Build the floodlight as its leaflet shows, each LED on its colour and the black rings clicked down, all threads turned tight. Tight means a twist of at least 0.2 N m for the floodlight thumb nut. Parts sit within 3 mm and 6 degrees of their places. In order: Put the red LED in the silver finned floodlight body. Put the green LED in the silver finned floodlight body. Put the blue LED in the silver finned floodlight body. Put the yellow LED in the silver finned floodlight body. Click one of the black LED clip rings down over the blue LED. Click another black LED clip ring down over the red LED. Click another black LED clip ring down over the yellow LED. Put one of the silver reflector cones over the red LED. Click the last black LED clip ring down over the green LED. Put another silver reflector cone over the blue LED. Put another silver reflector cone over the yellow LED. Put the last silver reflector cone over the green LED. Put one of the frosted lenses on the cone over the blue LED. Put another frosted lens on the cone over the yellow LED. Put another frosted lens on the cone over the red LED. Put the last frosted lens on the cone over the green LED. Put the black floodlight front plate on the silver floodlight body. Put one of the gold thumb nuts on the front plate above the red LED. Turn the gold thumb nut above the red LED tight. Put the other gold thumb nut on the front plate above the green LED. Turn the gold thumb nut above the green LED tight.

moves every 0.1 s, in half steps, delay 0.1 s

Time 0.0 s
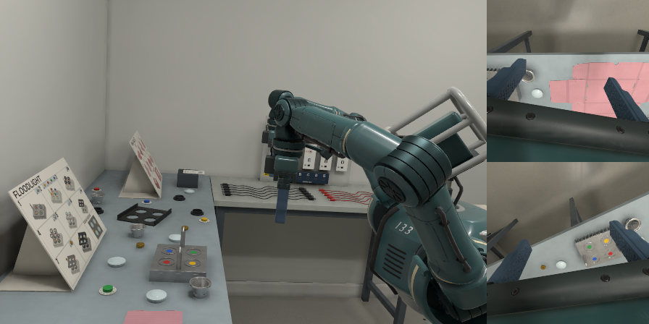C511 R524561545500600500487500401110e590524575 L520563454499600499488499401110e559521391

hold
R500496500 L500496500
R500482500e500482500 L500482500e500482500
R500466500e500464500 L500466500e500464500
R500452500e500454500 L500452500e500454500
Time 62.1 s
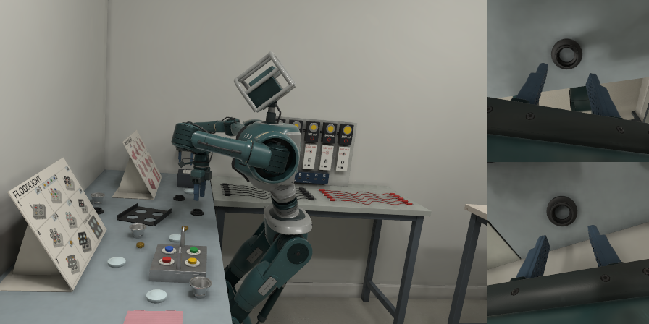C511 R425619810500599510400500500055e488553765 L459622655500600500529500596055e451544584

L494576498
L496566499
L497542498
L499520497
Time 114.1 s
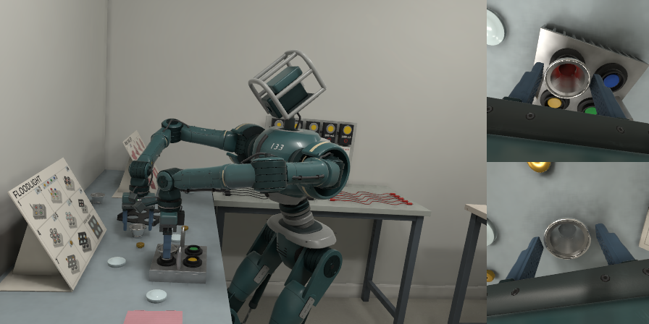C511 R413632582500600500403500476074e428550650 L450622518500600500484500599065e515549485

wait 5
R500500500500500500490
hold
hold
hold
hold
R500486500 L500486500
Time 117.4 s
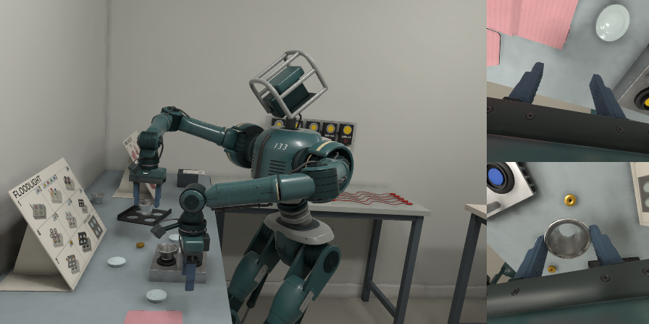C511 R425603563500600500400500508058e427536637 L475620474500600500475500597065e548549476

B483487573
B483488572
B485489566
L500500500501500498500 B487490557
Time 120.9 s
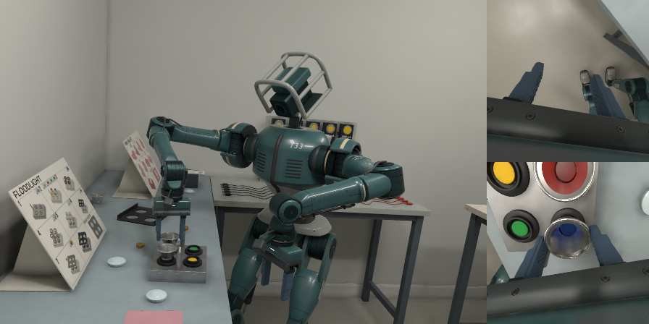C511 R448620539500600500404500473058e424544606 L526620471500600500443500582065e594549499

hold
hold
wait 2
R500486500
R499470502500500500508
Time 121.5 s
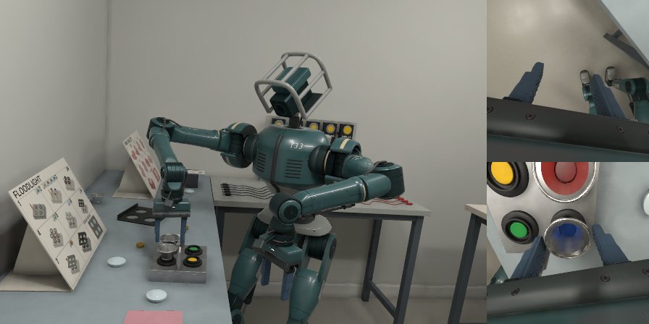C511 R448621539500600500404500473065e424545606 L526620471500600500443500582065e594549499

R489446512502502501500
R474432528503504499500
R452438552503506499500e485470560
R434458571504508501500
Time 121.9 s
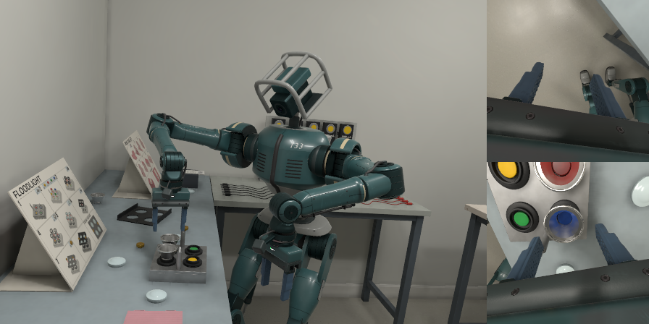C511 R445611541500600500403500475073e423541611 L526620471500600500443500582065e594549499

R425476582504510501500
R422488585504510501500
R424494586506510502500
R422498585506510502500
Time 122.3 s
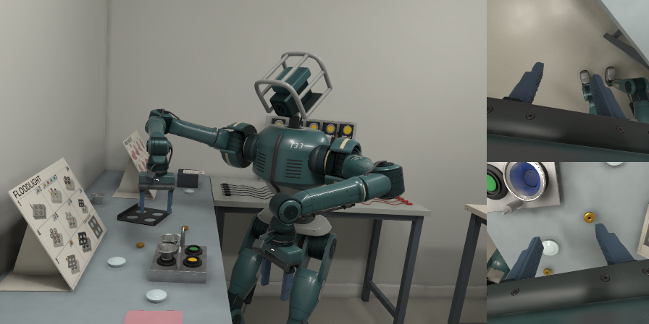C511 R431605557500600503402500481073e419539629 L526620471500600500443500582065e594549499

R424502586504508501500
R423504588504508501500e503518580
R427506588506508502500e507520575
R429508589506508502500e510520570
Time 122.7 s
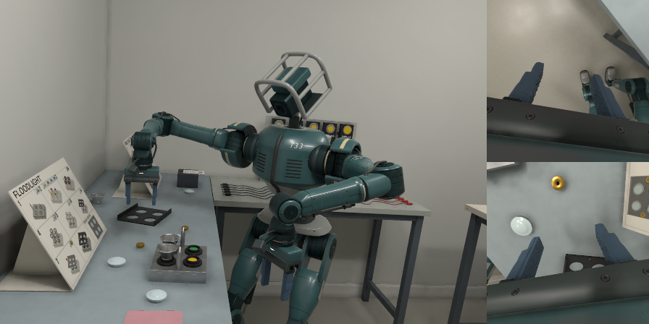C511 R415605575500600506401501488073e418543647 L526620471500600500443500582065e594549499

R429512589504506501500
R427514588504506501500
R424512586506506502500
R421510584506506502500
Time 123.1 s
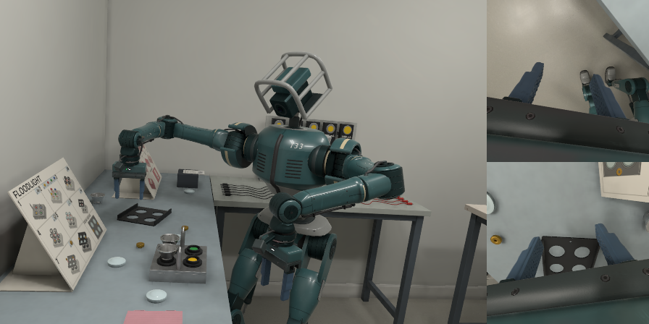C511 R400607594500600509400501493073e421549661 L526620471500600500443500582065e594549499

R419506583506506502500
R420504581506506502500
R420502581506508502500
R423502583507510500500
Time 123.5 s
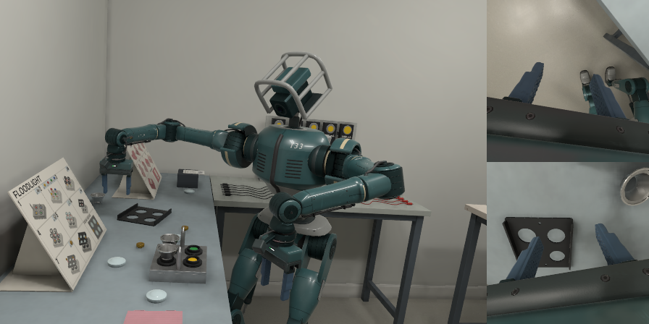C511 R384609612500599513400500497073e423553668 L526620471500600500443500582065e594549499

R426502587506508502500
R429502589
R434506593
R439508596497498501500
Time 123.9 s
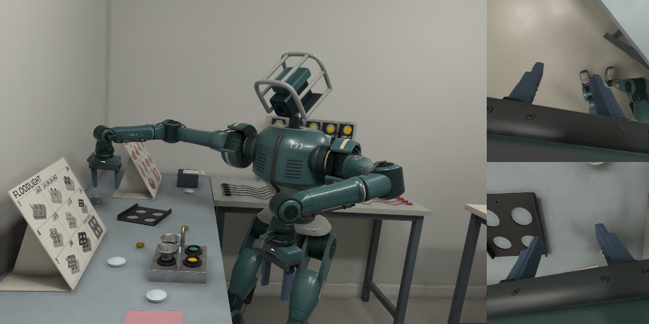C511 R368609630501599517400500502073e424554670 L526620471500600500443500582065e594549499

R443512597496496502500
R448512597494494501500
R451514593494492501500
R458514583494490501500
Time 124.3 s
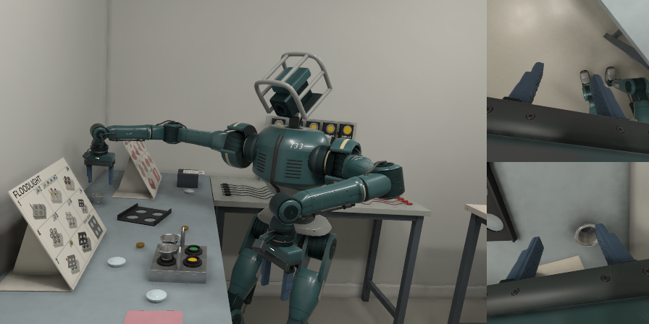C511 R356611651500599514400500500073e425555672 L526620471500600500443500582065e594549499

R470510562494492501500
R480506540496494502500
R490502518
R497502505
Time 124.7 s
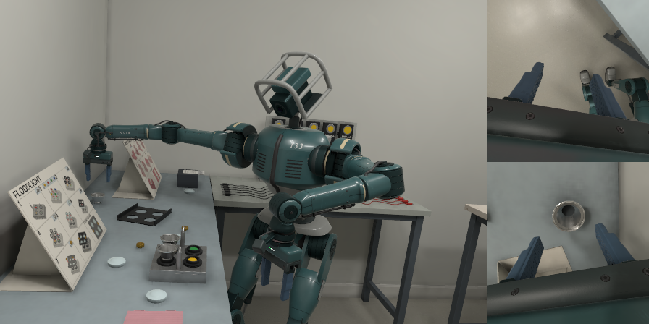C511 R350614664500600510400500494073e424555670 L526620471500600500443500582065e594549499

hold
hold
hold
hold
R501518498
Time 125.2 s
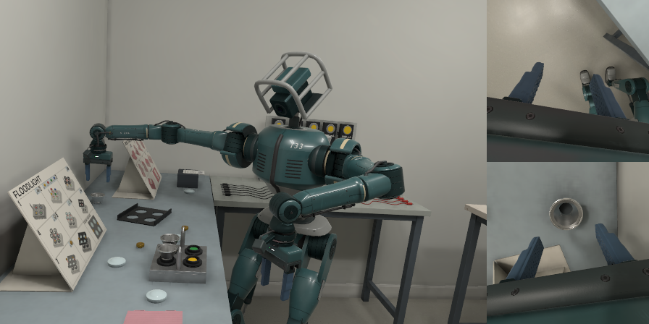C511 R349614665499599510400500494073e424555670 L526620471500600500443500582065e594549499

R501540496
R501568496
R501580496
R501568498
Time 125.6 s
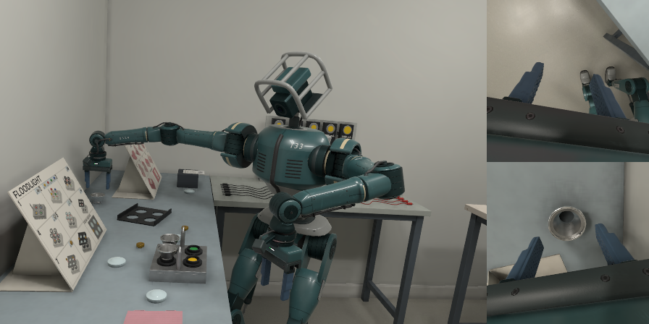C511 R349624664499599510400500494073e423556669 L526620471500600500443500582065e594549499

R501544498
R500522500
hold
hold
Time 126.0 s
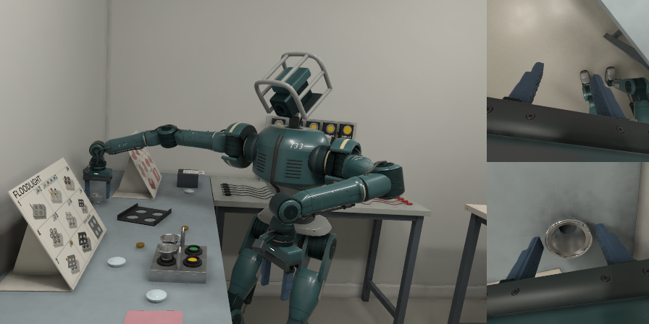C511 R350632664499599510400500494073e422558666 L526620471500600500443500582065e594549499

hold
R500498500500500500477
hold
R500500500
hold
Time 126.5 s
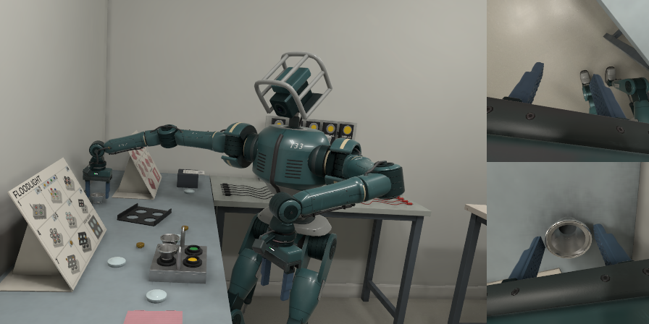C511 R349632664499599510400500494065e422558666 L526620471500600500443500582065e594549499

hold
hold
hold
R500500500500500500490
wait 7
R500486500
R503474495500502500500
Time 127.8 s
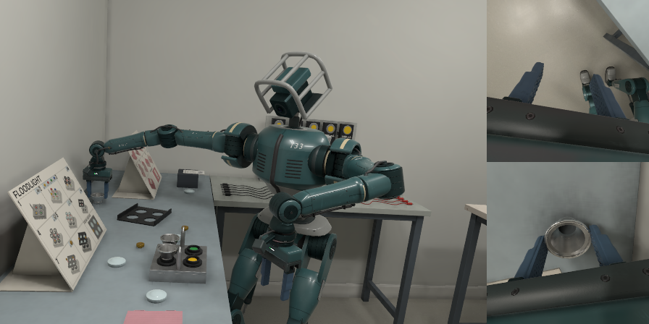C511 R350632664499599510400500494058e422558666 L526620471500600500443500582065e594549499

R522468471500508500500
R542472446501514498500
R556472425501518498500
R563476415498520499500
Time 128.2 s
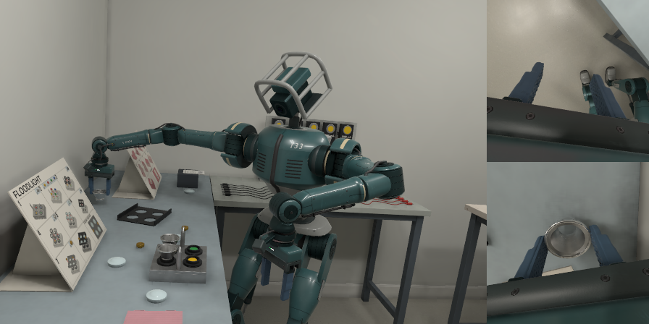C511 R355626656500599511400500501058e425557672 L526620471500600500443500582065e594549499

R566478412498522499500
R567480410499522497500
R568478408499522497500
R569480409499522497500
